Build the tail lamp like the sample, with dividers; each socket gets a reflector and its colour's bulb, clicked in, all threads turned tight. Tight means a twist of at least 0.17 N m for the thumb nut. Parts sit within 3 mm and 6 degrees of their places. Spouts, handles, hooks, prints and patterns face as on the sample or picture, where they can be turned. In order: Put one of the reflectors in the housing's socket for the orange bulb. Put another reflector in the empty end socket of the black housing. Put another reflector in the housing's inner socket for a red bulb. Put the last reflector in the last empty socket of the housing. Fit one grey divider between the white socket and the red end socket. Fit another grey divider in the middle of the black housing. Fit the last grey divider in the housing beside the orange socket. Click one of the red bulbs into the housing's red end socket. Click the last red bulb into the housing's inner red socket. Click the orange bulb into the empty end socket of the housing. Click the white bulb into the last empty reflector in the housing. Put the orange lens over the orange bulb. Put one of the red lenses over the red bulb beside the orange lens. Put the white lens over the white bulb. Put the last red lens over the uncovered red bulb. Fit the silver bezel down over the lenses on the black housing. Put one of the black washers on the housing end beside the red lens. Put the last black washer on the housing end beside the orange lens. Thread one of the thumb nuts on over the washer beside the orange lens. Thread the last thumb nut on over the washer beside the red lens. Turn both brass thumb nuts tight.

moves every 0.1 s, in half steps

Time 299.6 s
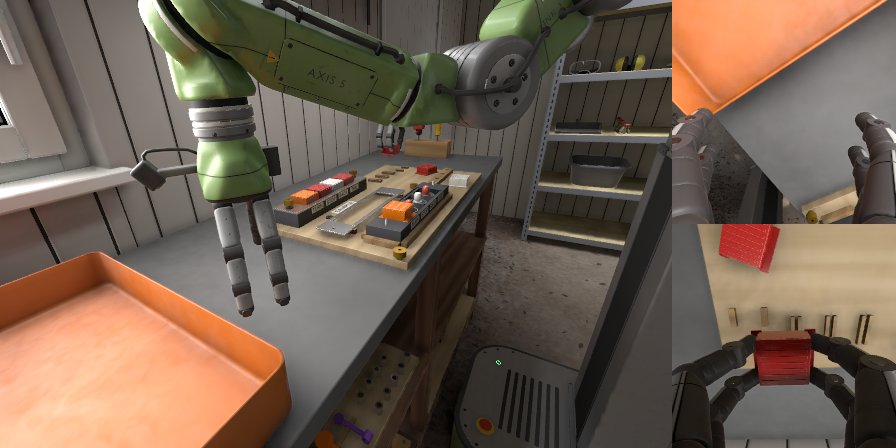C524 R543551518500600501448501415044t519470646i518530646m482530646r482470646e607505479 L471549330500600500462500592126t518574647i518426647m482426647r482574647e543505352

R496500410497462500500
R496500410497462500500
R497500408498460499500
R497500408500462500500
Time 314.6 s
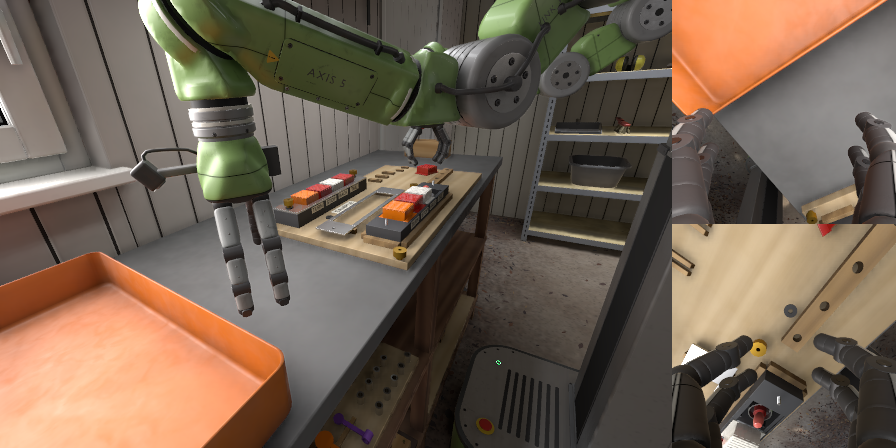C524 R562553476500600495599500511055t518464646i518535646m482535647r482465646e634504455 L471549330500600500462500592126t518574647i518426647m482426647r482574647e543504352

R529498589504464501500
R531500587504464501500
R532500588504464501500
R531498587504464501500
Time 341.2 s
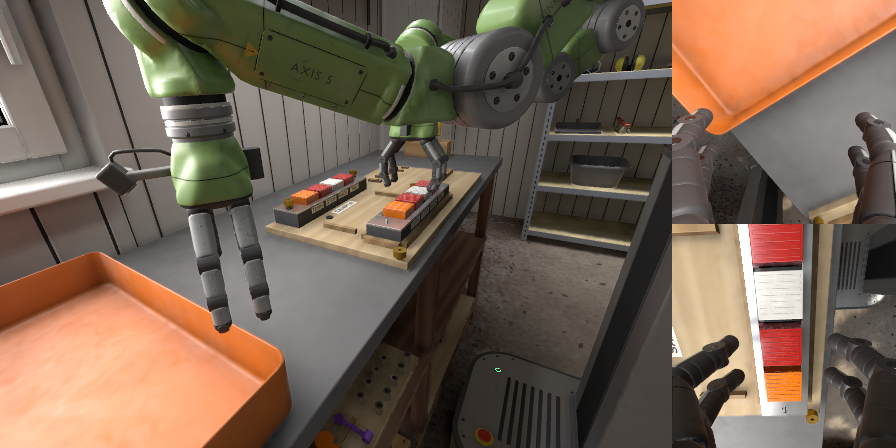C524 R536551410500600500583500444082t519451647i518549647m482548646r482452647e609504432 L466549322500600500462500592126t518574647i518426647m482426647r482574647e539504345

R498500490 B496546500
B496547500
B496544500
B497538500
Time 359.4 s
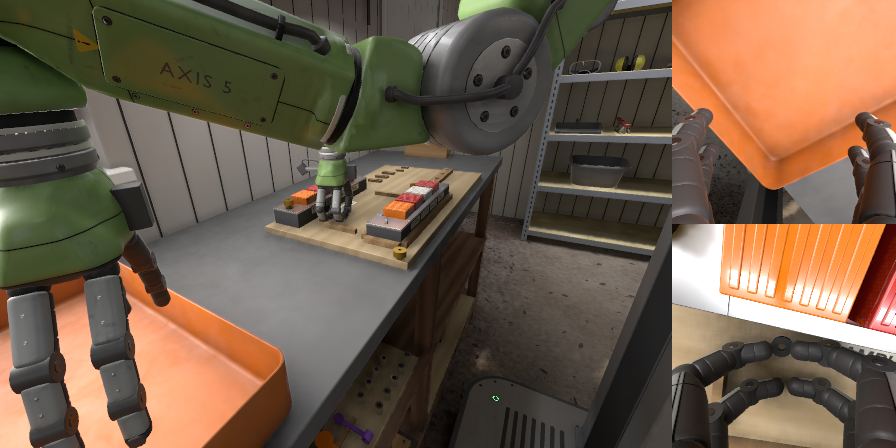C524 R495575421500600500532500595014t519484631i518513630m482510631r482492631e570494419 L453549298500600500462500592126t518574647i518426647m482426647r482574647e525504319

Rm500495500
Rt500503499i500499499m500499499r500501499
Rt500505498i500495498m500496497r500505497
Rt500504500i500498500m500497499r500502499
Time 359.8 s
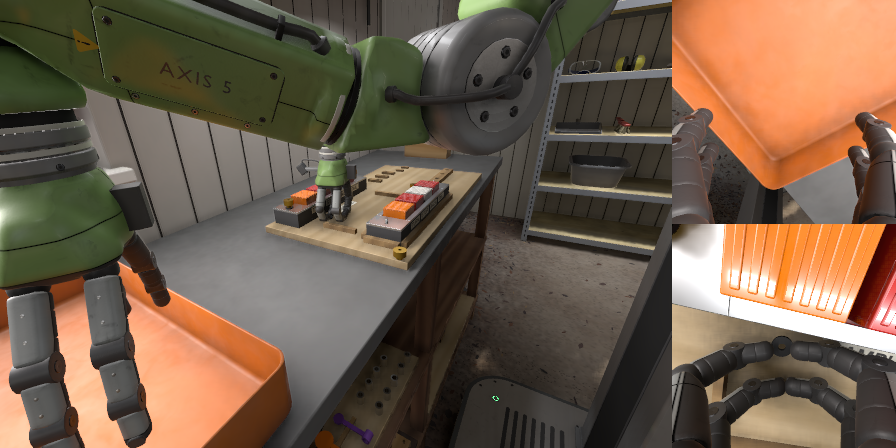C524 R495575421500600500532500595012t519485631i518513630m482507630r482495630e570494419 L453549298500600500462500592126t518574647i518426647m482426647r482574647e525504319

Rt500503500m500497499r500503499
Rt500504498i500494497m500494497r500505497
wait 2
R503488500
R503476500
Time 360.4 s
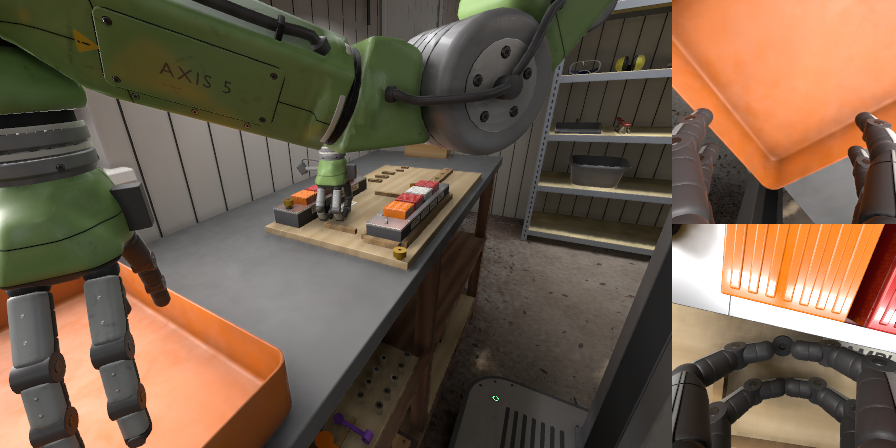C524 R495575421500600500532500595012t519485631i518514631m482507630r482495630e571494419 L453549298500600500462500592126t518574647i518426647m482426647r482574647e525504319

R505458497
R509442492500502500500
R518436476500512500500
R531442458500526500500
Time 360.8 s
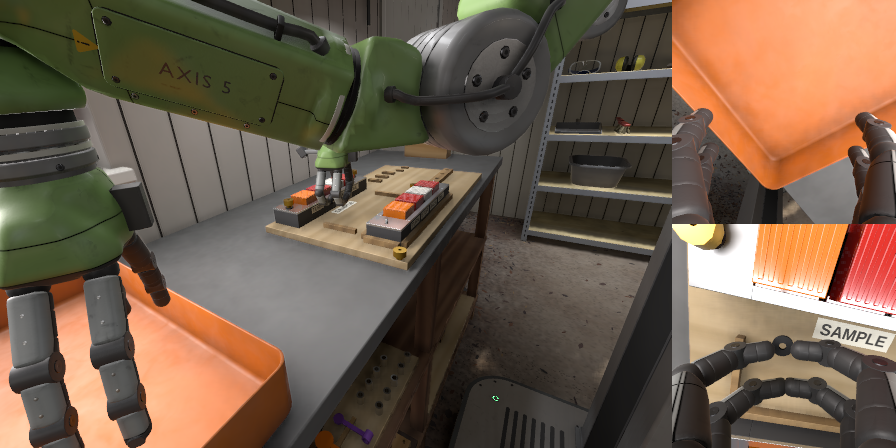C524 R496563419500600500536500593012t519485631i518514631m482507630r482495630e574494418 L453549298500600500462500592126t518574647i518426647m482426647r482574647e525504319

R542462439498546499500
R548482425498564499500
R552494418498572499500
R555498415498574499500
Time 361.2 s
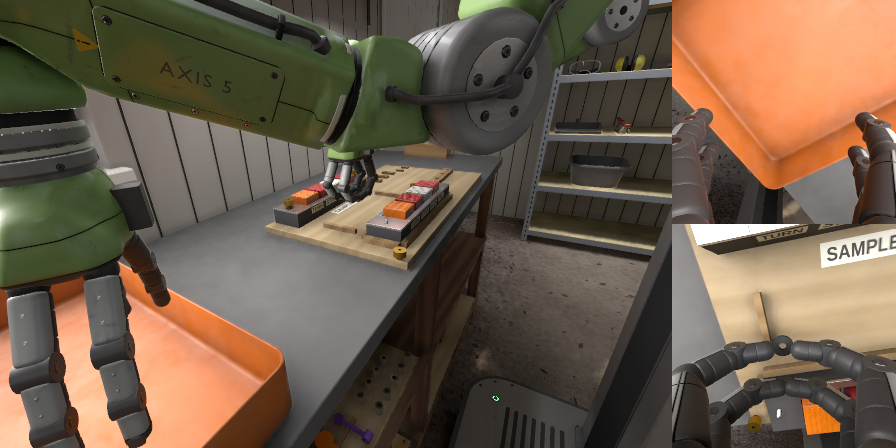C524 R506558403499600500572501570012t519485631i518514631m482507630r482495630e583499412 L453549298500600500462500592126t518574647i518426647m482426647r482574647e525504319

R553498417501574498500
R551500420501572498500
R547504430498564499500
R540508442498552499500
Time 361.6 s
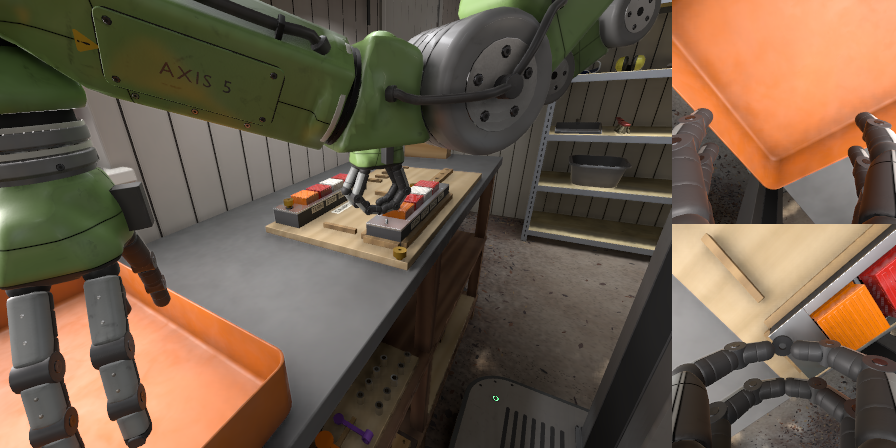C524 R515558388500600501596500529012t519485631i518514631m482507630r482495630e591504407 L453549298500600500462500592126t518574647i518426647m482426647r482574647e525504319

R523514467498530499500
R510518488
R504512498
R502502501499500502500
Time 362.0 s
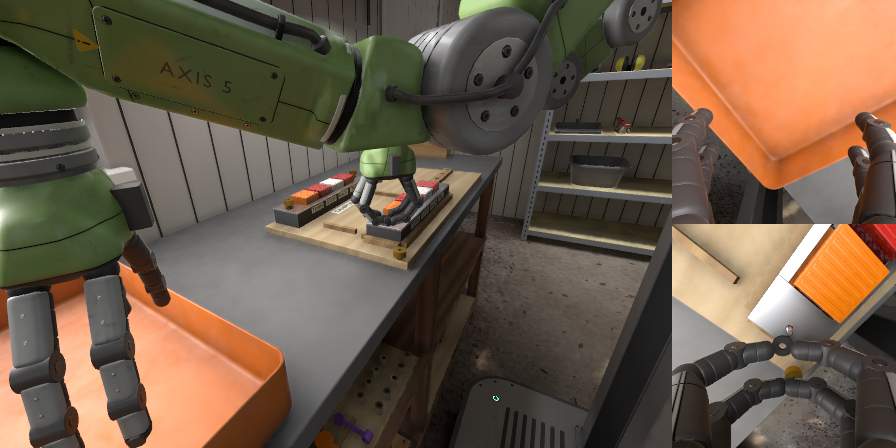C524 R519561381500600500599500511012t519485631i518514631m482507630r482495630e593505405 L453549298500600500462500592126t518574647i518426647m482426647r482574647e525504320

hold
R504498501500500500500
hold
hold
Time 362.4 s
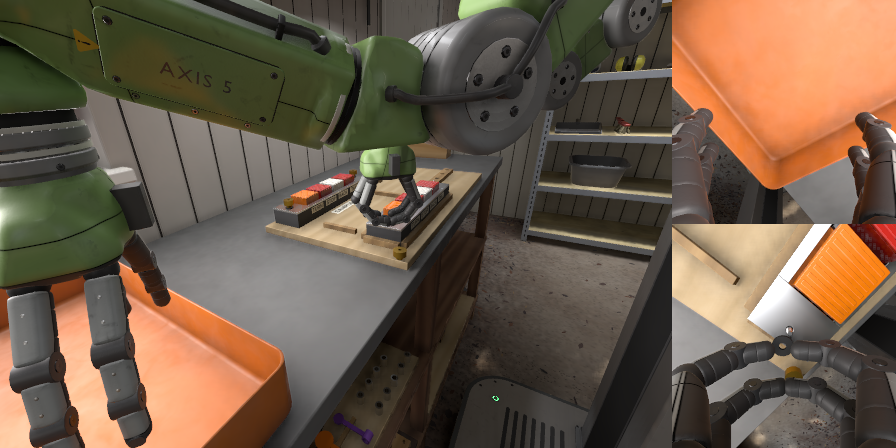C524 R519561381500600500599500510012t519485631i518514631m482507630r482495630e593505405 L453549298500600500462500592126t518574647i518426647m482426647r482574647e525504319

R505500507
R505502512
R508504515
R508504515
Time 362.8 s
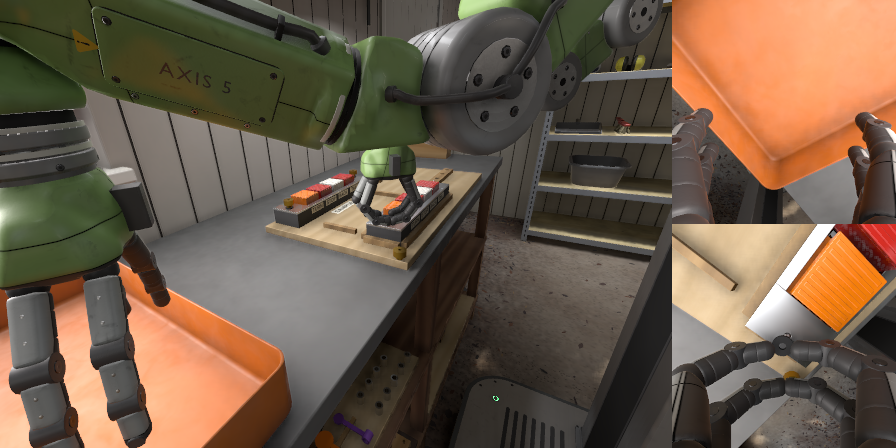C524 R520562383500600500599500510012t519485631i518514631m482507630r482495630e594506406 L453549298500600500462500592126t518574647i518426647m482426647r482574647e525504319

R508506509
R505508504
R503510500
R503512500
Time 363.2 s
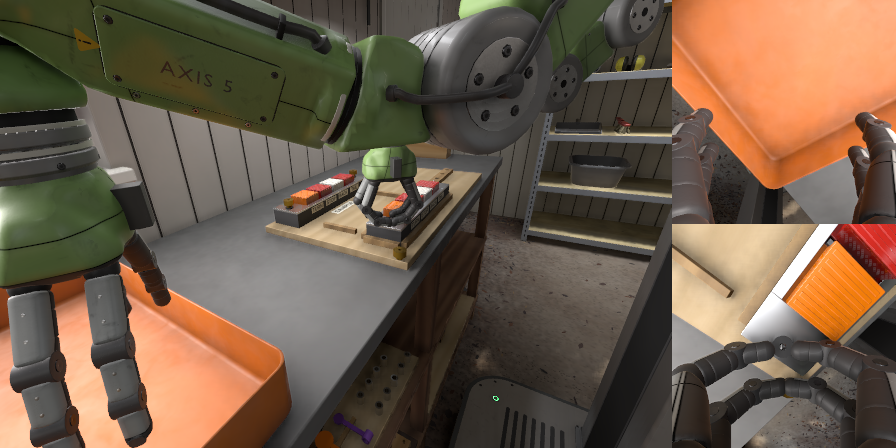C524 R521563385500600500599500510012t519485630i518514630m482507630r482495630e595507407 L453549298500600500462500592126t518574647i518426647m482426647r482574647e525504319

hold
hold
hold
hold
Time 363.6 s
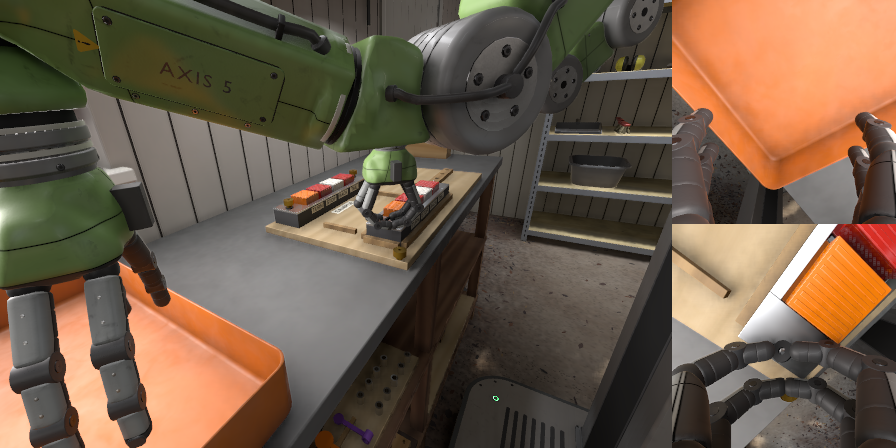C524 R521565385500600500599500510011t519486630i518513629m482507630r482495630e595507407 L453549298500600500462500592126t518574647i518426647m482426647r482574647e525504319

R502494501501500498500
R501488498504500498500
R501488496505500497500i500497499m500496498
R504492493505500497500t500503499i500499501m500497499r500503499
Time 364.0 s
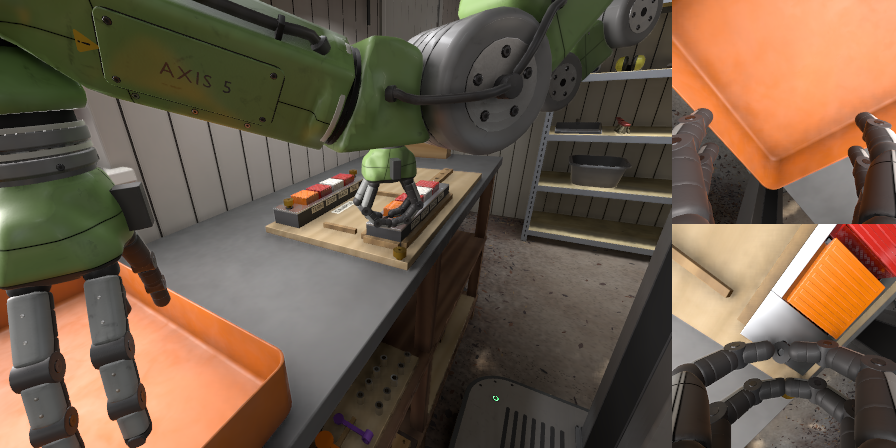C524 R521563384502600503599498510010t519485631i518512629m482507630r482495630e593506406 L453549298500600500462500592126t518574647i518426647m482426647r482574647e525504319

R505498488505500497500
R505504488505500497500t500503498i500499500
hold
Rt500503499i500497499m500495498r500505498
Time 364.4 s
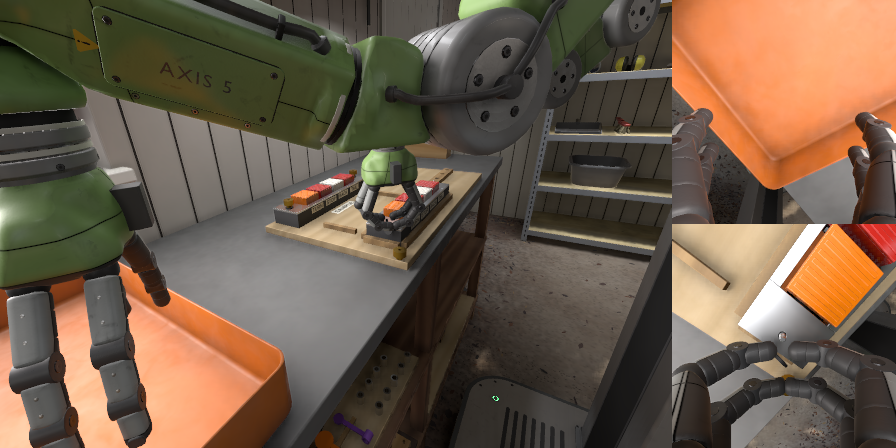C524 R521564382504600506599495510008t519488630i518511629m482507631r482494631e592505404 L453549298500600500462500592126t518574647i518426647m482426647r482574647e525504319

hold
Rt500502501i500500502m500498500r500502500
Rt500505501i500497502m500497500
Ri500497501
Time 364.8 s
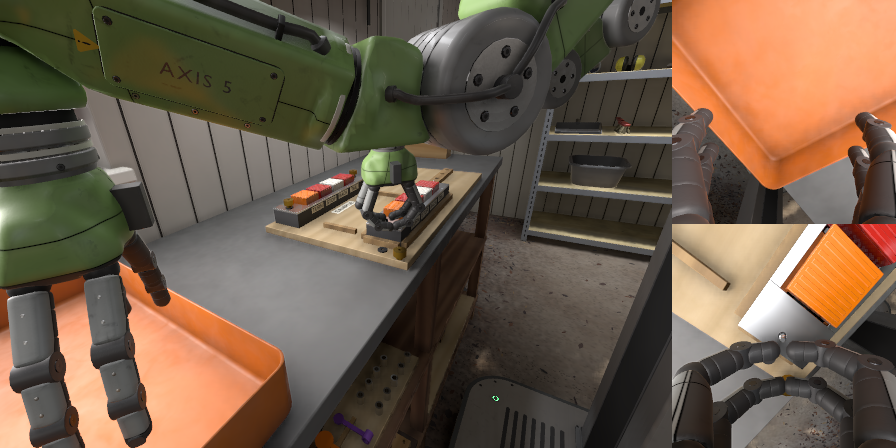C524 R521564382504600506599495510003t519491630i518510631m482507632r482494632e592505404 L453549298500600500462500592126t518574647i518426647m482426647r482574647e525504319

Rt500505500i500495500m500497499r500502499
R506500502t500500499i500498498m500496497r500504497
R512500508t500502498i500496497m500493495r500508495
R516502512t500502498i500496497r500507496
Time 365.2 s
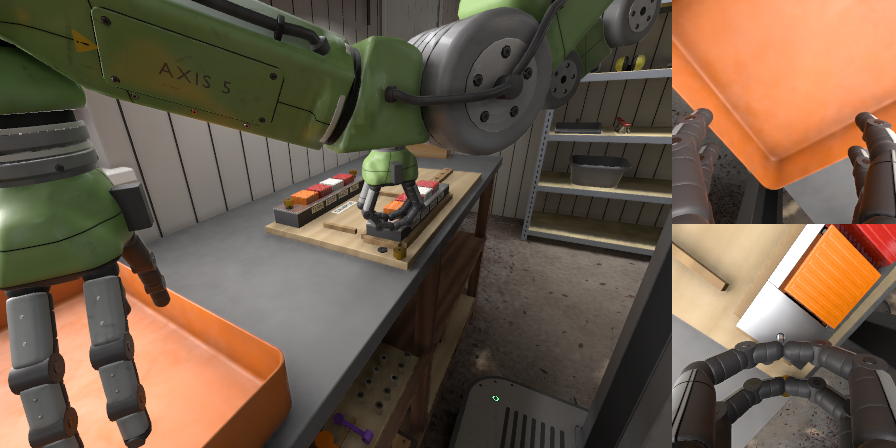C524 R522564383504600506599495510000t519493630i518507630m482506631r482494631e593505404 L453549298500600500462500592126t518574647i518426647m482426647r482574647e525504319

R515502513t500502499i500498499m500494497r500505497
R512506510t500501500m500495498
R506510505t500501500i500497499m500495497
R504514501i500497499r500504497
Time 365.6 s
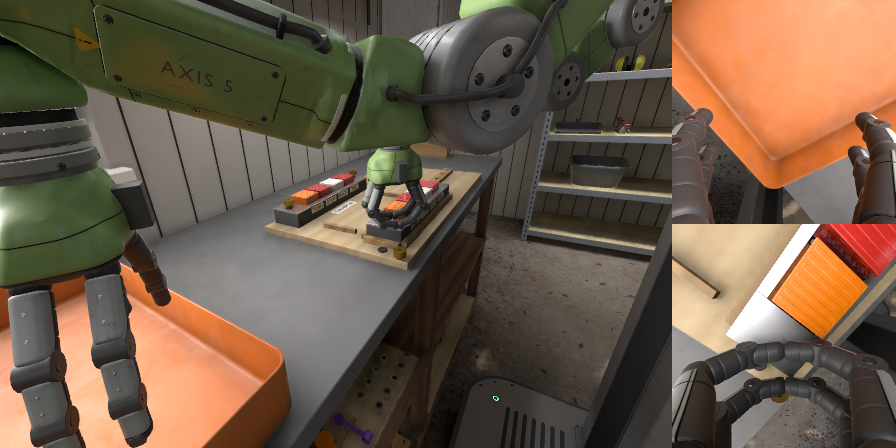C524 R524564384504600506599496510000t519494629i518507630m482506631r482494631e594506405 L453549298500600500462500592126t518574647i518426647m482426647r482574647e525504319

R504518501t500501500i500496498m500494496r500506496
Rr500505496
R507516501t500500502
Ri500496499m500495497
Rr500505497
hold
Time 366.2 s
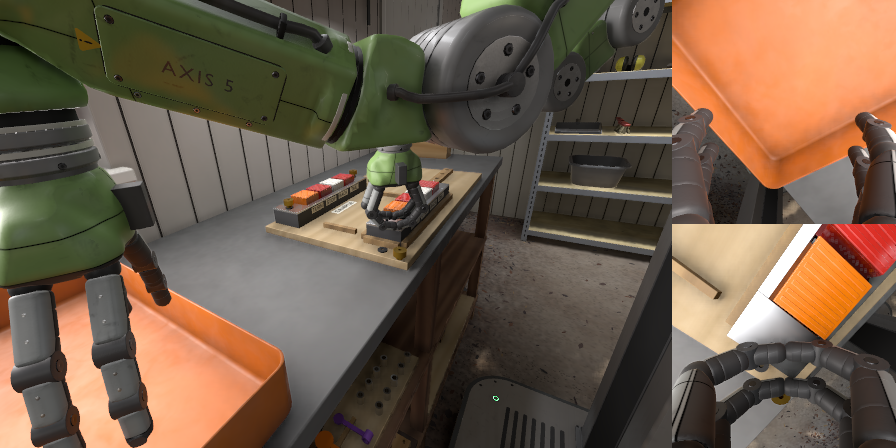C524 R523565384503600507599497510000t519495626i518507629m482506631r482494631e594506405 L453549298500600500462500592126t518574647i518426647m482426647r482574647e525504319

R507510501t500497503i500499500m500499498r500501498
R507500501t500489504i500507501m500509499r500491499
R506484502496500499500t500483504i500515502m500518500r500483500
R503466503492500503500t500482505i500516502m500518501r500482501
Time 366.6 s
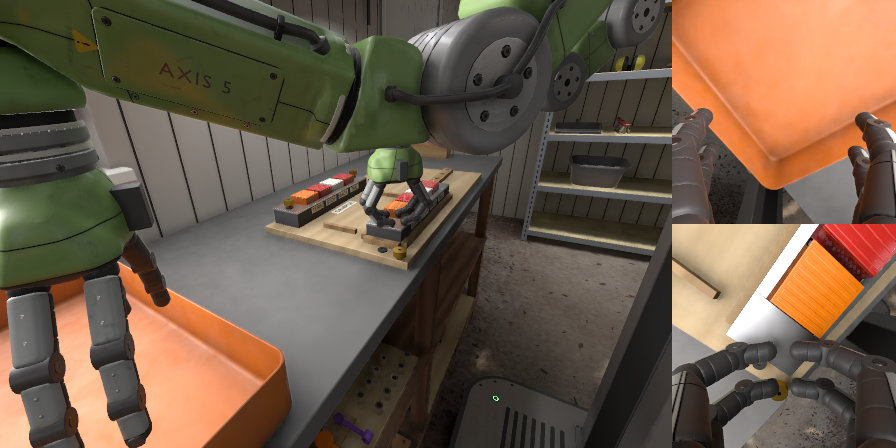C524 R524563385503600505599496510010t519487629i518513630m482513630r482487630e595506406 L453549298500600500462500592126t518574647i518426647m482426647r482574647e525504319

R503462503490500505500t500488502i500511501m500512501r500488501
R504470501493500505500t500496500
R504482501495500503500t500500499i500501500m500501500r500499500
Rm500499500
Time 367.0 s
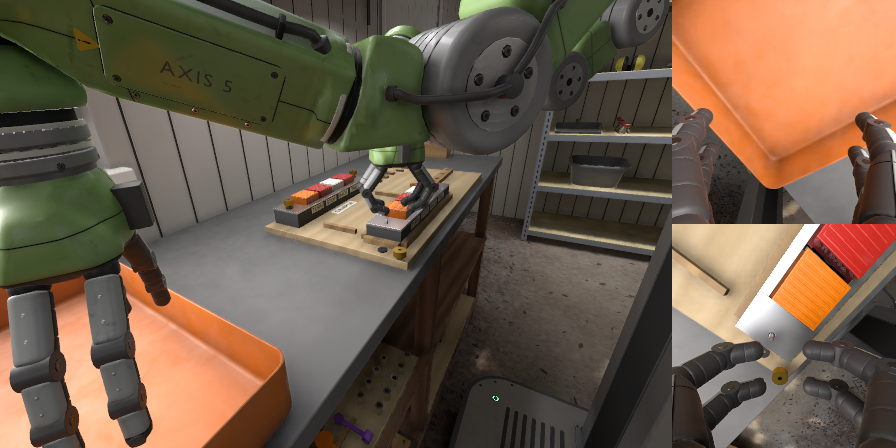C524 R524557385500600500599500510031t519476631i518523631m482524631r482476631e597506407 L453549298500600500462500592126t518574647i518426647m482426647r482574647e525504319

Rt500501500r500501500
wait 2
Rr500501500
Rt500501500i500499500m500499500r500501500
hold
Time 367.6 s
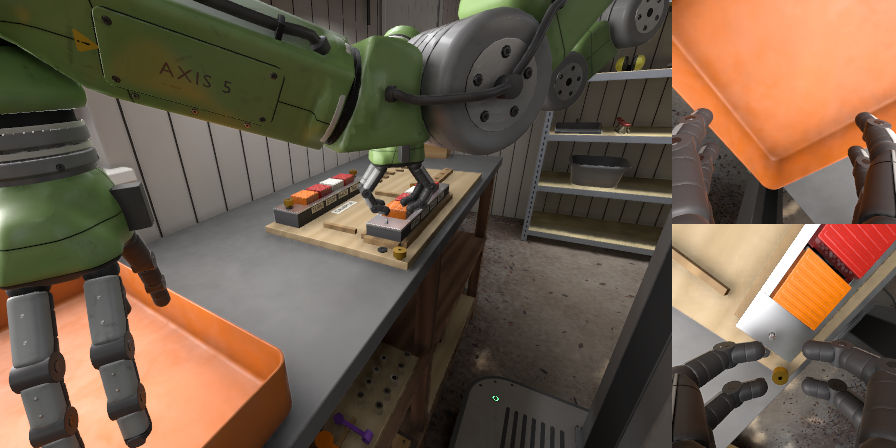C524 R524557385500600500599500510030t519477631i518523631m482523631r482477631e597506407 L453549298500600500462500592126t518574647i518426647m482426647r482574647e525504319

hold
hold
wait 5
R503488500 L505498510500492500500t500496500i500504500m500504500r500496500
R504474501 L510498522500480500500t500490500i500510500m500510500r500490500
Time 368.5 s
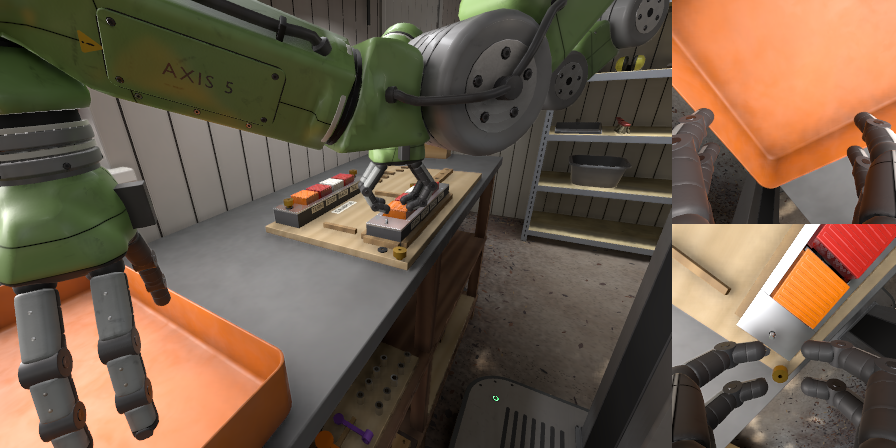C524 R524556385500600500599500510028t519478631i518522631m482522631r482477631e597506407 L453549299500600500458500591126t518572647i518428647m482428647r482572647e525504320

R505456510500502500500 L516500540500462500500t500488500i500512500m500512500r500488500
R510448522500508500500 L520502557501446498500t500490500i500511500m500511500r500489500
R517462541500520500500 L524502571503432497500t500493500i500511500m500511500r500489500
R524484558500530500500 L526502580501422498500t500495500i500511500m500511500r500489500
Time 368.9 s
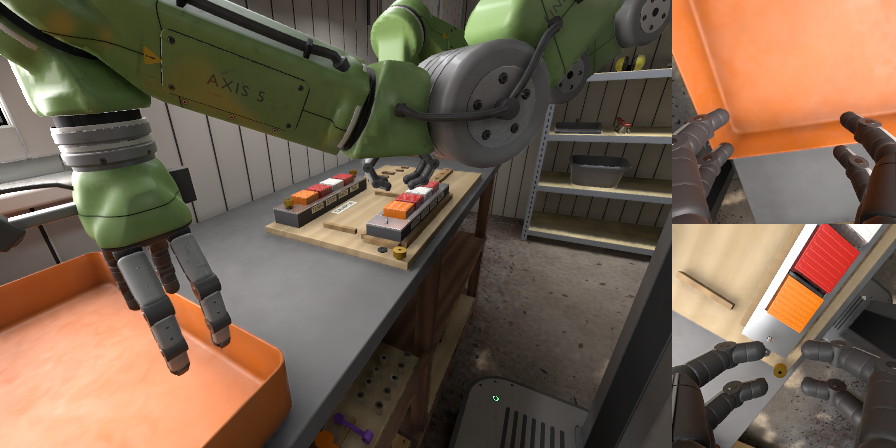C524 R526547391499600499600501500028t519478631i518522631m482522631r482477631e598503409 L457550312501600501423500564100t518559647i518443647m482443647r482557647e529508325

R528496566501536498500 L528502584501420498500t500495500i500511500m500511500r500489500
R526500567501536498500 L529504586504418498500t500494500i500511500m500511500r500489500
R525500566501536498500 L529504583504418498500t500493500i500511500m500511500r500489500
R525500566500536500500 L527504582504418498500t500492500i500511500m500511500r500489500
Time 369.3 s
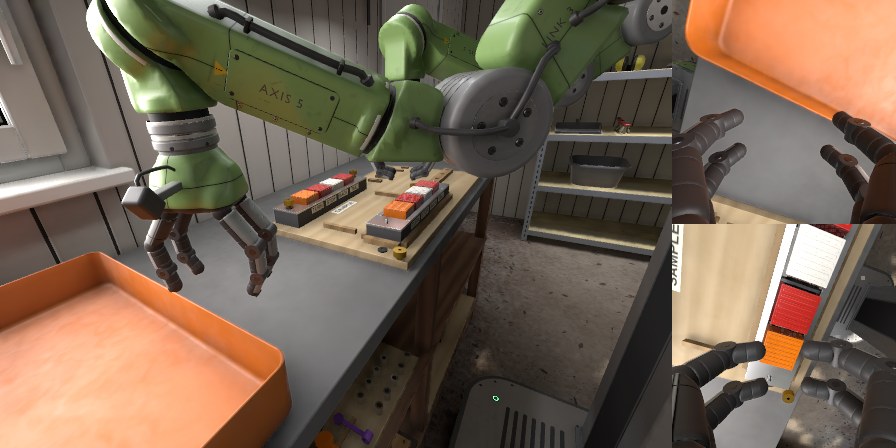C524 R531547406500600499596500472028t519478631i518522631m482522631r482477631e604505414 L463551331500600503400500507079t518551647i518456647m482456647r482544647e535513332

R526500567500536500500 L529504583503418500500t500491500i500512500m500512500r500488500
R526500565501536498500 L530504581504418501500t500491500i500512500m500512500r500488500
R523502559503534500500 L532504583504418501500t500491500i500512500m500512500r500488500
R521506549503528500500 L535504582504418501500t500491500i500512500m500512500r500488500
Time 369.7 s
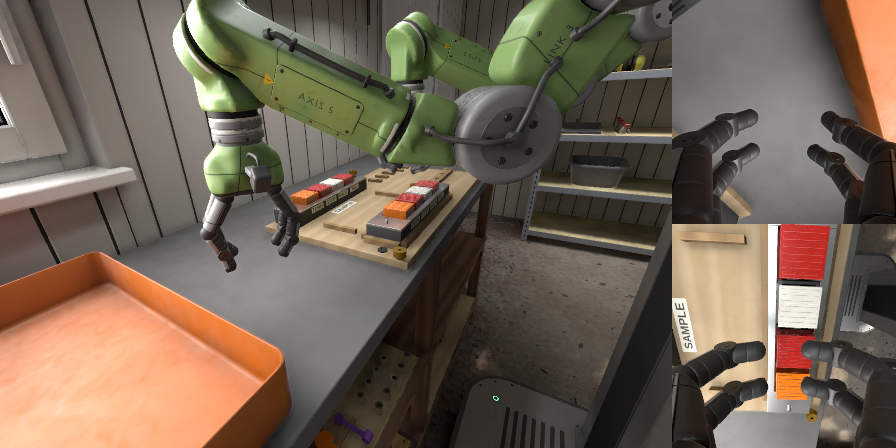C524 R536548419500600500586500448028t519478631i518522631m482522631r482477631e610507418 L469553349496600505414499448054t518540647i518470647m482470647r482530647e542516338

R514514530500516500500 L537504579504418501500t500488500i500506500m500506500r500494500
R507518514 L540504579503418503500t500488500i500505500m500505500r500495500
R503512503 L543504576502418501500t500488500
R503504500 L547504574503418503500t500496499i500510498m500510498r500490498
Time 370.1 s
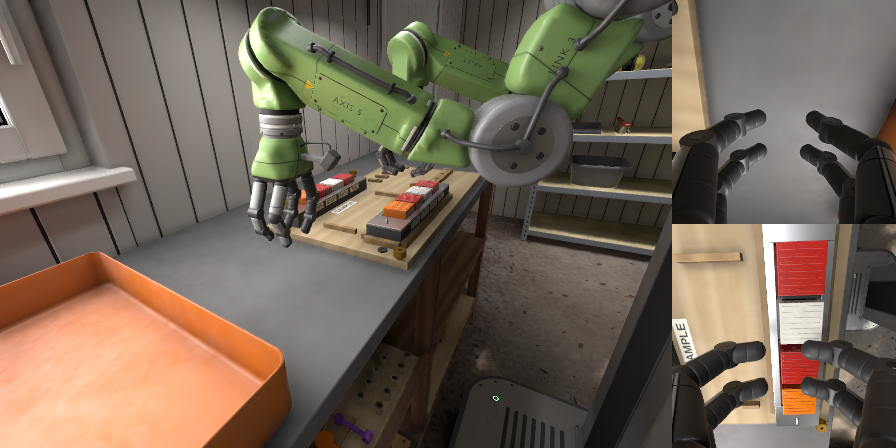C524 R537551422500600500583500444028t519478631i518522631m482522631r482477631e611509419 L477554366492600502460499408034t518526647i518476647m482476647r482524647e550519343

L553506570503416503500t500498500i500501500m500501500r500499500
L560504565503420503500t500498500
L575504557502432501500
L587506543502444501500
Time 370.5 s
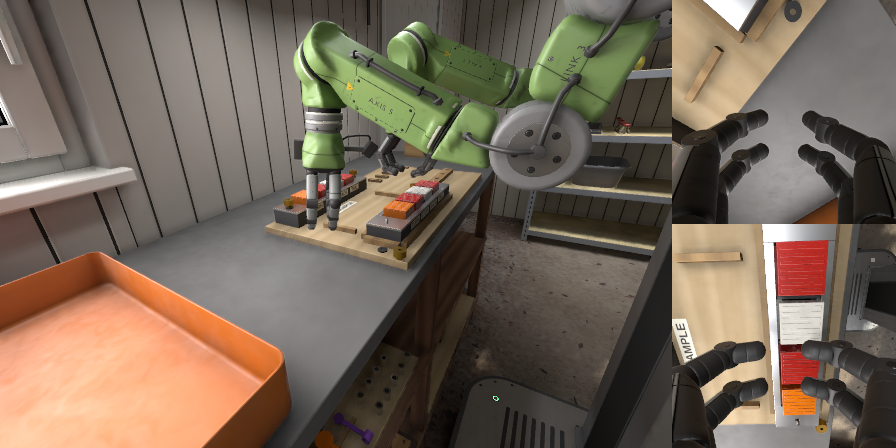C524 R537551422500600500583500445028t519478631i518522631m482522631r482477631e612509419 L492555379490599498514500401030t518524647i518477647m482477647r482523647e559522345

L595504518502452501500
L600502491500456500500
L597502464500458500500
L587504448500460500500
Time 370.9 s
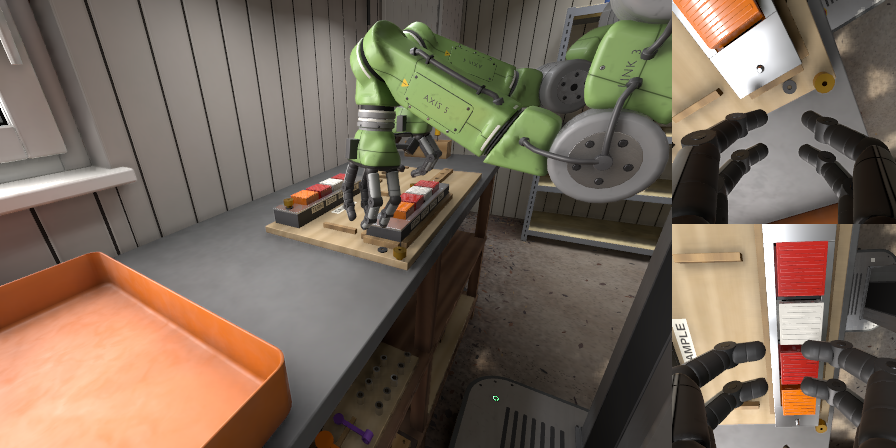C524 R537551422500600500583500445028t519478631i518522631m482522631r482477631e611509419 L510556377489599495542500409030t518523647i518477647m482477647r482523647e574524338

L566518448500468500500
L545534460500478500500
L522536477498488499500
L508528494
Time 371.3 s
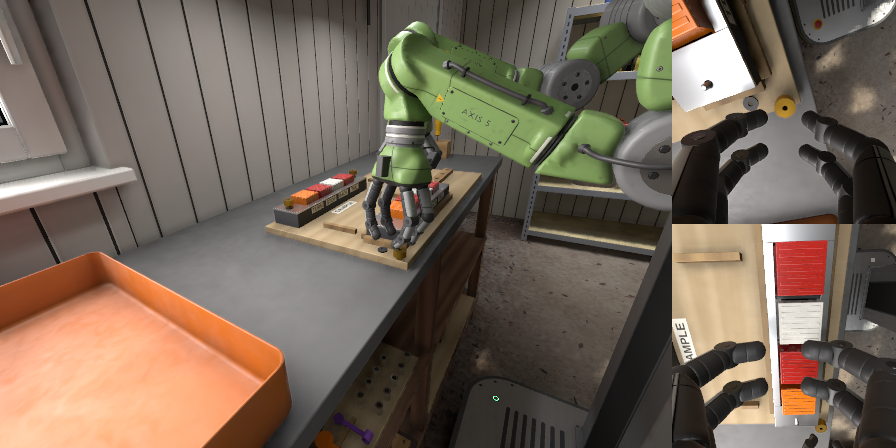C524 R537550422500600500583500445028t519478631i518522631m482522631r482477631e611509419 L520562369490599493558500418030t518523647i518477647m482477647r482523647e585524330

L503516500
hold
hold
hold
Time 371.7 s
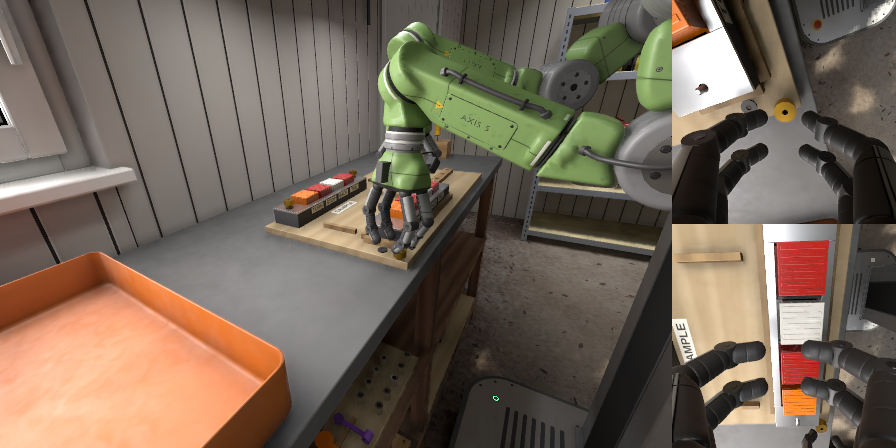C524 R537551422500600500583500445028t519478631i518522631m482522631r482477631e611509419 L520563369490599493558500418030t518523647i518477647m482477647r482523647e585524329

hold
hold
L501500498
hold
L501500498
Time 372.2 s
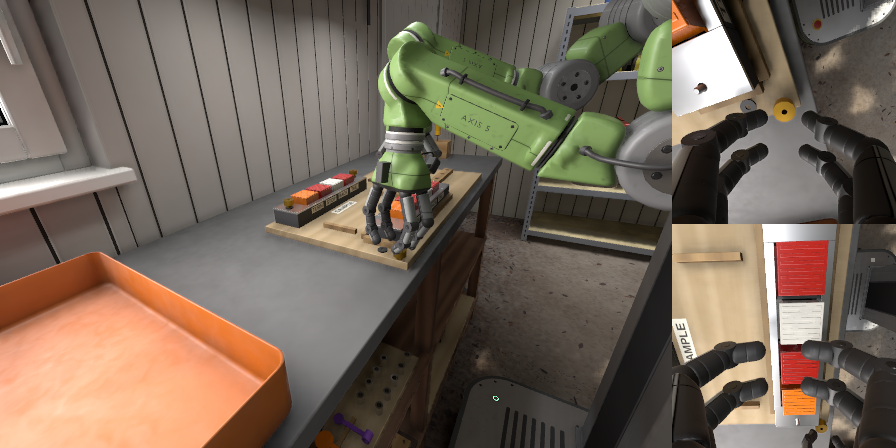C524 R537551422500600500583500445028t519478631i518522631m482522631r482477631e611509419 L520563369490599493558500418030t518523647i518477647m482477647r482523647e586524329

hold
hold
L500506500
L500512500502500501500
L501518498
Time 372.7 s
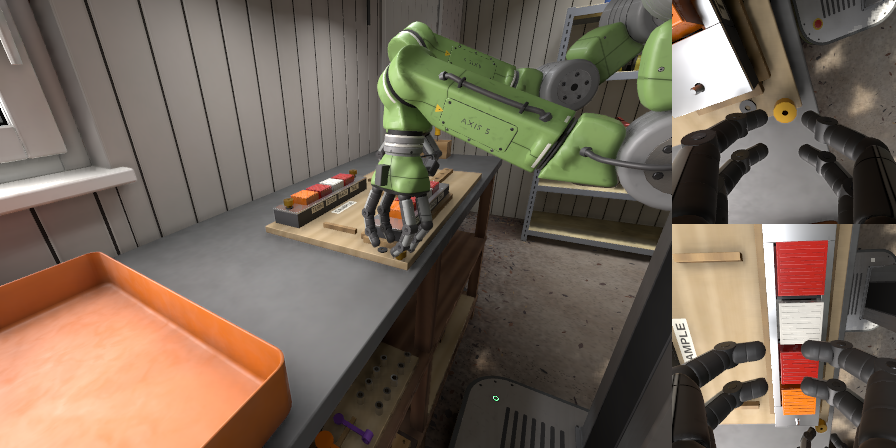C524 R537551422500600500583500445028t519478631i518522631m482522631r482477631e611509419 L520565368490599493558500418030t518523647i518477647m482477647r482523647e586524329

L501520498
L501516498
L501512498
hold
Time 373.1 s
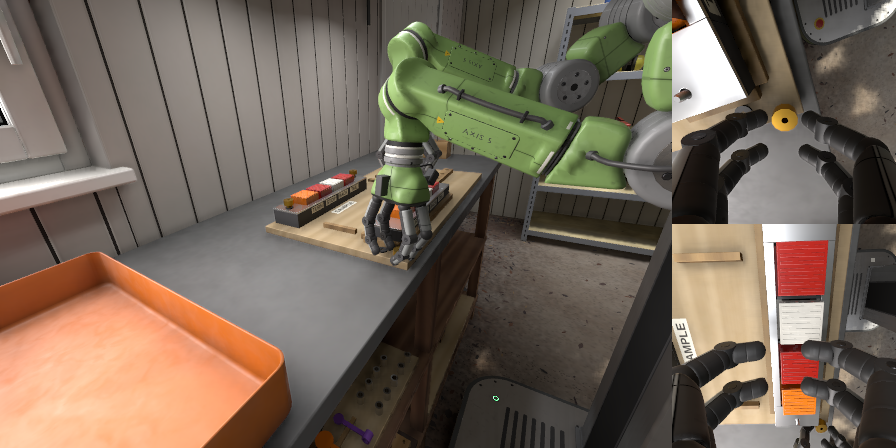C524 R537551422500600500583500445028t519478631i518522631m482522631r482477631e611509419 L520569368490599493558500418030t518523647i518477647m482477647r482523647e587523328

L503502500
hold
hold
Lt500497500i500503500m500503500r500497500
Lt500494500i500506500m500506500r500494500
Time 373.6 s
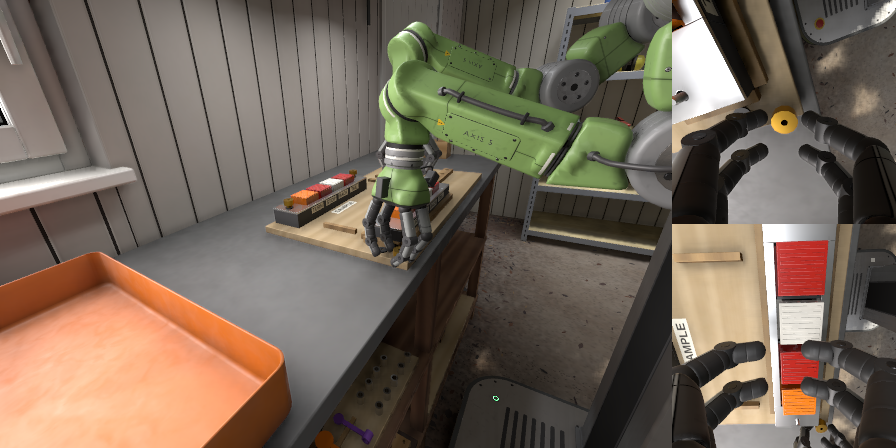C524 R537551422500600500583500445028t519478631i518522631m482522631r482477631e611509419 L520569368490599493558500418029t518523647i518477647m482477647r482523647e587523328

hold
Lt500494500i500506500m500506500r500494500
Lt500499500i500501500m500506500r500494500
Lt500492497i500512496m500510496r500490496
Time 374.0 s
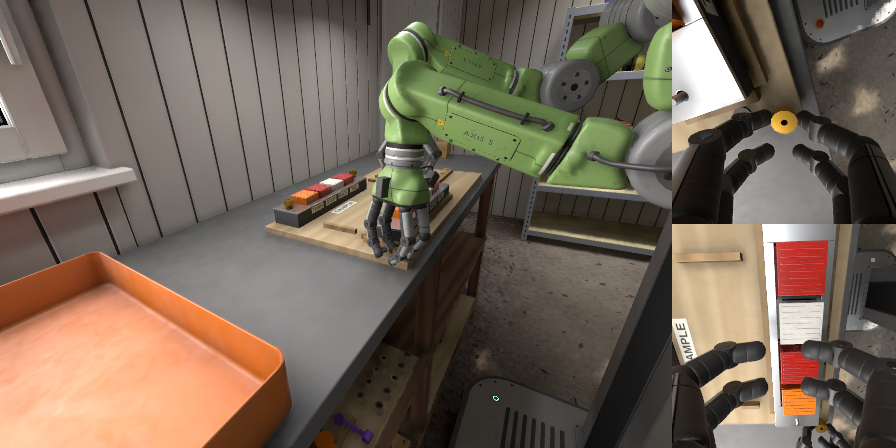C524 R537551422500600500583500445028t519478631i518522631m482522631r482477631e611509419 L520569368490599493558500418021t518518647i518481647m482484647r482516647e587523328

Lt500485493i500523490m500519491r500480491
Lt500479490i500531485m500525486r500475486
Li500529485m500518490r500482490
Lt500479491i500531485m500518491r500483491
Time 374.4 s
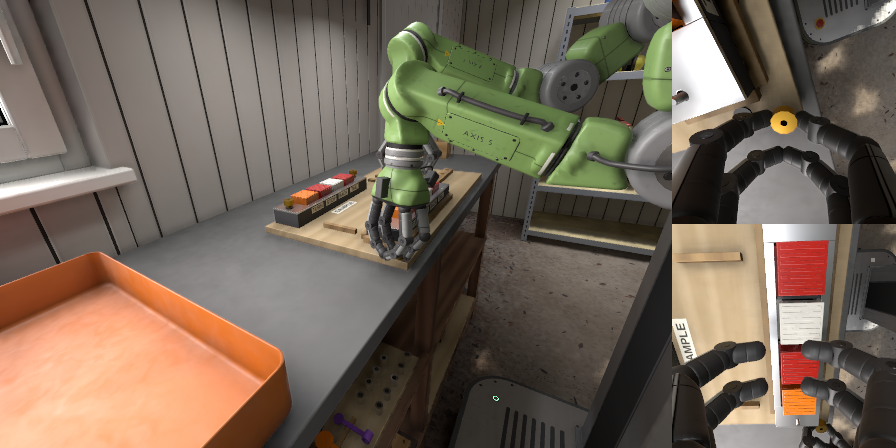C524 R537551422500600500583500445028t519478631i518522631m482522631r482477631e611509419 L520569368490599493558500418017t518516646i518483647m482495642r482505642e587523328

hold
hold
L500486500
L500472500
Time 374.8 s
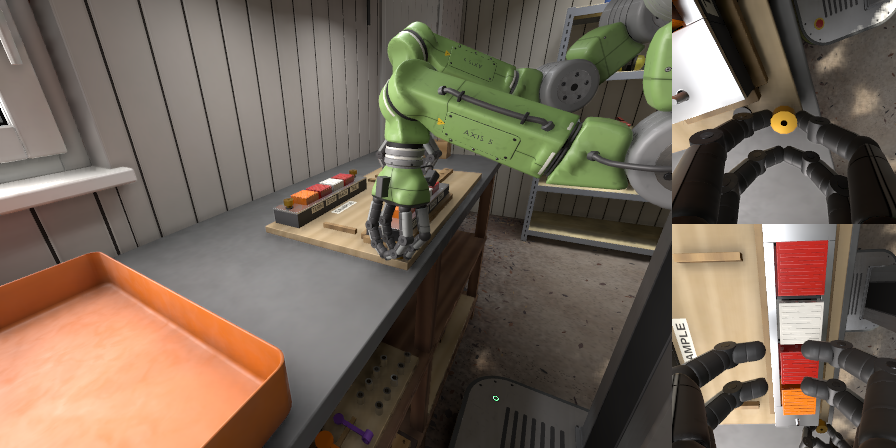C524 R537551422500600500583500445028t519478631i518522631m482522631r482477631e611509419 L520569368490599493558500418017t518516646i518483647m482495643r482505643e587523328

L500450500
L499436502
L493448508
L488470514
